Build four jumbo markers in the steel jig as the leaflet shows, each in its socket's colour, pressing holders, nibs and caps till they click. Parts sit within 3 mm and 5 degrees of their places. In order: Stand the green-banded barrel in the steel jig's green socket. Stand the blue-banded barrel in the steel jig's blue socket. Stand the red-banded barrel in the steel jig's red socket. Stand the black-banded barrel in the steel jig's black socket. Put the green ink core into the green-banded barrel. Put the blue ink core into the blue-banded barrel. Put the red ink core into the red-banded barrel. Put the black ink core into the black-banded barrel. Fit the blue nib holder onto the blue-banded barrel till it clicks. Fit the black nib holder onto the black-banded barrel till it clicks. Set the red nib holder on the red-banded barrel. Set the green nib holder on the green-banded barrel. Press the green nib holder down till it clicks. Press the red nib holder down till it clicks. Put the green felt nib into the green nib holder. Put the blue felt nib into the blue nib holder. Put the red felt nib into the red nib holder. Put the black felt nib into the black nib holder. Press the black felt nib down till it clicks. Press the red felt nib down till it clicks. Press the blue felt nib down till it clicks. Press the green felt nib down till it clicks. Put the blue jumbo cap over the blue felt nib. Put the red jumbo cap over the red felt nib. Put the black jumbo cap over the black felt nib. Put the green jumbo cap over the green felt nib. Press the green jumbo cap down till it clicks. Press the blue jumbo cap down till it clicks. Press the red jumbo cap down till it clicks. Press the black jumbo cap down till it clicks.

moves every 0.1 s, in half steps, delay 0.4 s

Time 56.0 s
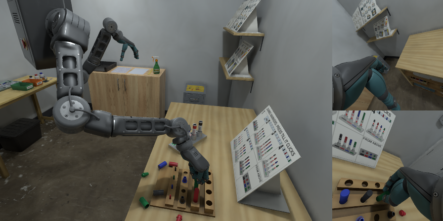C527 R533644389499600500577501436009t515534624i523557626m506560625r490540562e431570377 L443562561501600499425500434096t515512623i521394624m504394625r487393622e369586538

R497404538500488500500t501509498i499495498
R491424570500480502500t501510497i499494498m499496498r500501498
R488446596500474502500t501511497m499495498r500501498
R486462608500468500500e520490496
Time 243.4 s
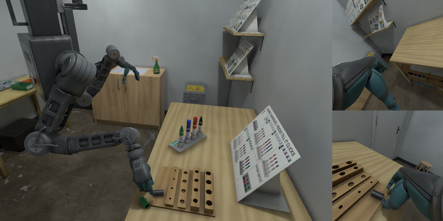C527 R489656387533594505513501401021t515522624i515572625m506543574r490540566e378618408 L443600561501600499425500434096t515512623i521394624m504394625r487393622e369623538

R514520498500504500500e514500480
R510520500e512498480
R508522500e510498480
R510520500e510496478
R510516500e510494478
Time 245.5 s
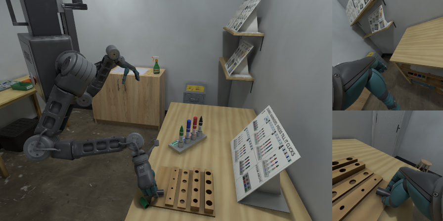C527 R493662387532594504511501401008t515530624i516561625m507543571r490541563e383617399 L443600561501600499425500434096t515512623i521394624m504394625r487393622e369623538

R531464545502518516500t501513496m500500497r500501497e598532528
R521478534502514514500e574546591
R523480536502512514500m500500497e565550649
R523484542502512514500m500501498r500501499e567538667
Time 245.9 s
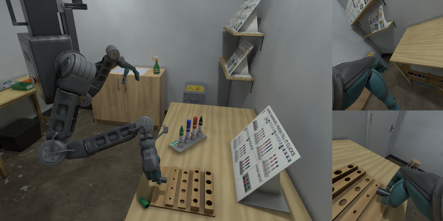C527 R497647393523597500497501400008t515530624i515562625m507544567r490541559e396621397 L443600561501600500425500434096t515512623i521394624m504394625r487393622e369623538

R529482547502512518500e581512671
R535480553504512522500e595490670
R541476563504512526500e601468658
R549472575505508532500e606446644
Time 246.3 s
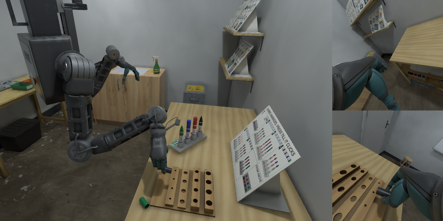C527 R503642402513599500487501401008t515530624i515562625m507544564r490542556e417631423 L443600561501600500425501434096t515512623i521394624m504394625r487393622e369623538

R555468585507502538500e608422634
R560464591507492542500e600410614
R562464593507480542500e584408589
R560466593505468544500e569418565
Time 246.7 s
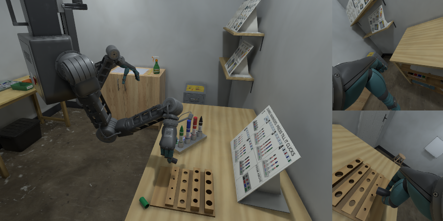C527 R509637413497600502479501402008t515530624i515562625m507545563r490542556e432629449 L443600561501600500425500434096t515512623i521394624m504394625r487393622e369624538

R560468595503456544500e555428547
R556470591499448540500e540444529
R551470585495442536500e528462514
R545476579493440534500e520478502
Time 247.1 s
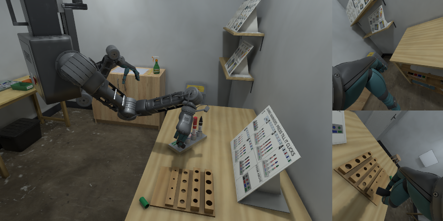C527 R520629432468594505488501401008t515530624i515562625m507545563r490542556e452611473 L443600561501600500425500434096t515512623i521394624m504394625r487393622e369623538

R541478575491438530500e516492494
R539478571488438526500e510502488
R535482569486436524500e506510484
R531482567486436520500e502516480
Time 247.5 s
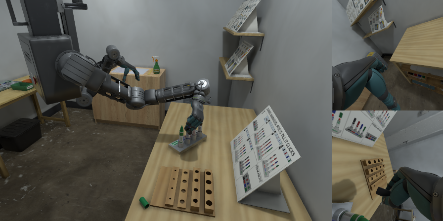C527 R530622450443581484526500404008t515530624i515562625m507545563r490542556e461599480 L443600561501600500425500434096t515512623i521394624m504394625r487393622e369623538

R527482564484436518500e500520476
R527484562482434514500e494524478
R525486562482434512500e486526484
R523486562482434510500e482528484
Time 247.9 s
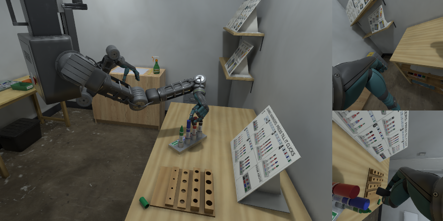C527 R538617464444566450566500425008t515530624i515562625m507545563r490542556e464599478 L443600561501600500425500434096t515512623i521394624m504394625r487393622e369623538

R525488562482432506500e480532482
R525492562482432504500
R525498562482432502500e478536474
R521514554484436498500e487540450
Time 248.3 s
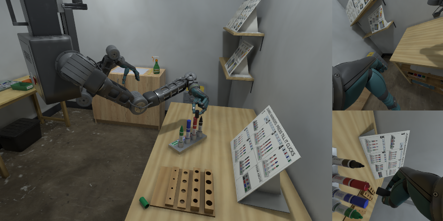C527 R544613476469552420593500464008t515530624i515562625m507545563r490542556e463603474 L443600561501600499425500434096t515512623i521394624m504394625r487393622e369623538

R517532540486442496500e497540428
R508540522490460498500e501530436
R502536508496480500500e503516458
R500520502500492500500e502508478
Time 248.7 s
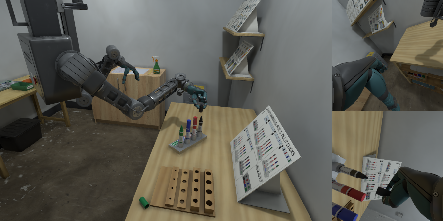C527 R551611489510539409599501511008t515530624i515562625m507545563r490542556e459609470 L443600561501600499425500434096t515512623i521394624m504394625r487393622e369623538

R500508500
R500502500
hold
hold
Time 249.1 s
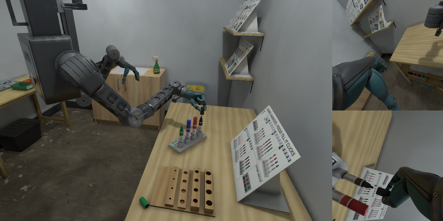C527 R553618493533533411594501535008t515530624i515562625m507545563r490542556e459615458 L443600561501600499425500434096t515512623i521394624m504394625r487393622e369623538

R498504502502500500500
R496508502e506498492
R496510502502500500500e510496488
R500510500e510496488
R500514500e508498492
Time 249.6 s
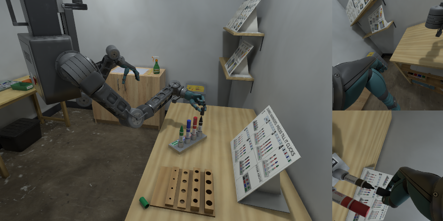C527 R553619493533534412594501535008t515530624i515562625m507545563r490542556e459615457 L443600561501600499425500434096t515512623i521394624m504394625r487393622e369623538

R500518500e510498490
R500524500e510496488
R502528500e506498492
R500528500e500502496
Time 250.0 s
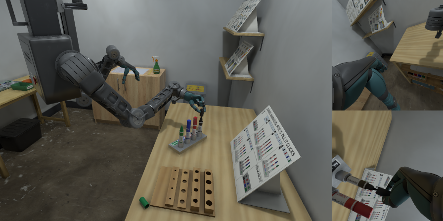C527 R553621493533534412593501535008t515530624i515562625m507545563r490542556e461615455 L443600561501600499425500434096t515512623i521394624m504394625r487393622e369623538

R500524500
R500516500
R500510500
hold
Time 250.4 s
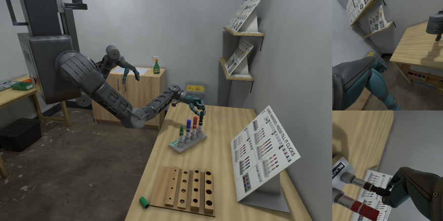C527 R553626493533534412594501535008t515530624i515562625m507545563r490542556e462614453 L443600561501600499425500434096t515512623i521394624m504394625r487393622e369623538

hold
hold
hold
hold
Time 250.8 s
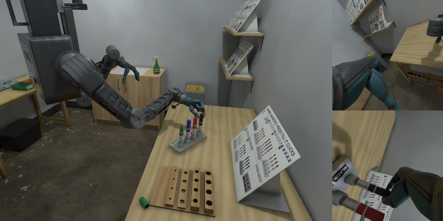C527 R553629493533534412594500535008t515530624i515562625m507545563r490542556e462615453 L443600561501600499425500434096t515512623i521394624m504394625r487393622e369623538

Rt501507498i501493498
Rt501500500i500499500
Rt500498500i500502500
R500502500t500496500i500504500
Rt500493500i500509500m500500502r500499502
Rm500499505r500499505
Rm500500506r500499505
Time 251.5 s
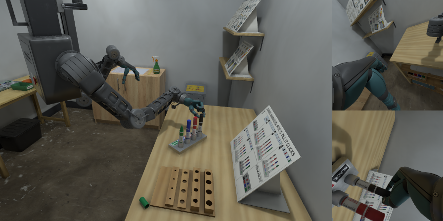C527 R553629493533534412594501535010t514529624i515562626m507545563r490542556e462615453 L443600561501600499425500434096t515512623i521394624m504394625r487393622e369623538

Rt501499500m500500506r500499506
R500482500m499500506r500499505
R500452498502500500500
R488436480508502502500r500500502
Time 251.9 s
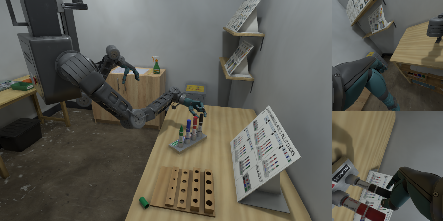C527 R553629493533534412594501535021t514522624i515572626m507544568r490541560e462615453 L443600561501600499425500434096t515512623i521394624m504394625r487393622e369623538

R467444449518504506500m500500501
R445468421526506508500
R438494407530510509500
R436512403534514511500
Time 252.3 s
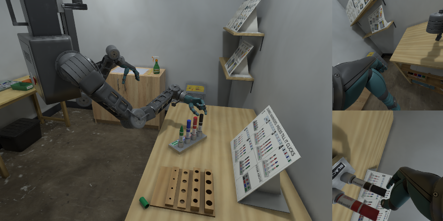C527 R552623493533536413594500535021t515522624i515572626m506544573r490540565e462615453 L443600561501600499425500434096t515512623i521394624m504394625r487393622e369623538

R438520403536520511500
R438522403540528509500
R438524405542536507500
R438524405544544505500e436522477
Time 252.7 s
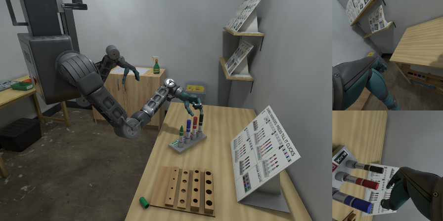C527 R541619477526554420595500531021t515522624i515572626m506544574r490540566e457621442 L443600561501600499425500434096t515512623i521394624m504394625r487393622e369623538

R440524405544550501500
R444522407542554497500
R445522413540558495500
R447522419538560491500
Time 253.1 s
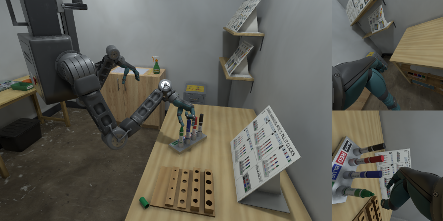C527 R528624457507577436599500510021t515522624i515572626m506544574r490540566e443627432 L443600561501600499425500434096t515512623i521394624m504394625r487393622e369623538

R449520423534562487500
R449520425528564482500e442504501
R451518429524564480500e449500467
R455518433522564478500e453496447
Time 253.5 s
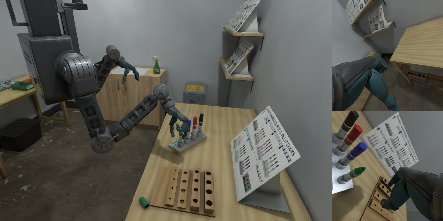C527 R516630439489593465596501471021t515522624i515572626m506544574r490540566e429631431 L443600561501600499425500434096t515512623i521394624m504394625r487393622e369623538

R455518435520564478500e451494443
R455518439516564476500e449490445
R455516441512566474500e449488449
R455516443508566474500e449484453
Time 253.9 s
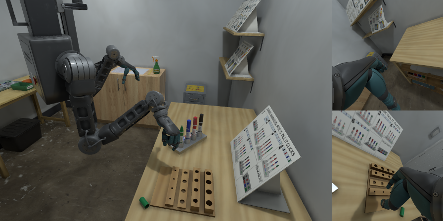C527 R505634425491599491573501431021t515522624i515572626m506544574r490540566e417632430 L443600561501600499425500434096t515512623i521394624m504394625r487393622e369623538

R455516443506566476500e453482455
R457518445502568476500e459480457
R457518445498568476500e462484473
R457522447496568476500e466486479
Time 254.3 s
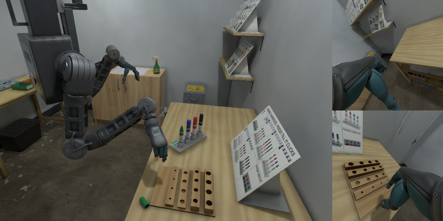C527 R497638412507600504533501406021t515522624i515572626m506544574r490540566e406630419 L443600561501600499425500434096t515512623i521394624m504394625r487393622e369623538

R455524447494568476500e474488480
R459528447490568478500e482490486
R459534447488568482500e490500512
R465544455488564484500e497510536
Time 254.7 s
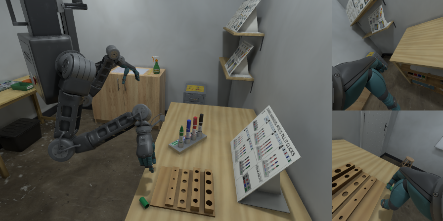C527 R488641400525597497485501401021t515522624i515572626m506544574r490540566e396626411 L443600561501600499425500434096t515512623i521394624m504394625r487393622e369623538

R473556468488558486500e507516548
R484552482490544490500e513512536
R494540492494524496500e512506514
R498526498498510500500e506502498
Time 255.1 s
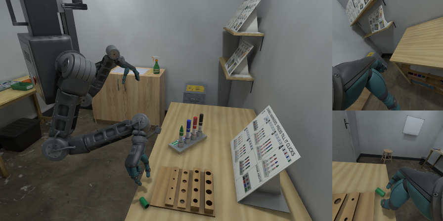C527 R480648388533591476440500420021t515522624i515572626m506544574r490540566e392624409 L443600561501600499425500434096t515512623i521394624m504394625r487393622e369623538

hold
R500502500500500500500
hold
hold
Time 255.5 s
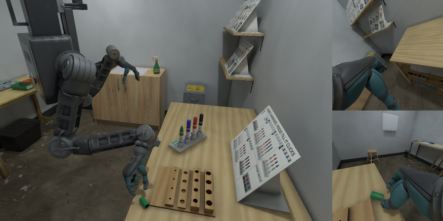C527 R477658384530588462421500438021t515522624i515572626m506544574r490540566e393627416 L443600561501600500425500434096t515512623i521394624m504394625r487393622e369623538

hold
R506506492500498500500e502498488
R510512486500496500500e504494476
R510516484e504494474
R508518486e506496478
R508520488
